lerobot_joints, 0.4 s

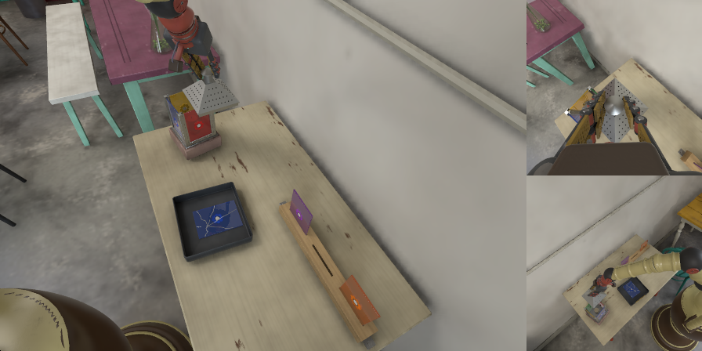R joints -54 39 -13 101 14 23 -21, 474 645 301, 23 47 -85, 89 -45 0, 36. Torso joints 262. Camera 447 -62 724, 18 59 -79, 97 -23 5
{"j1.pos": -53.5, "j2.pos": 38.6, "j3.pos": -13.4, "j4.pos": 100.9, "j5.pos": 14.1, "j6.pos": 22.8, "j7.pos": -21.4, "grip.pos": 27, "t1.pos": 262.1}

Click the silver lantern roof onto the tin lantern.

{"j1.pos": -58.7, "j2.pos": 37.6, "j3.pos": -12.5, "j4.pos": 101.4, "j5.pos": 14.9, "j6.pos": 22.8, "j7.pos": -22.3, "grip.pos": 0, "t1.pos": 262.1}
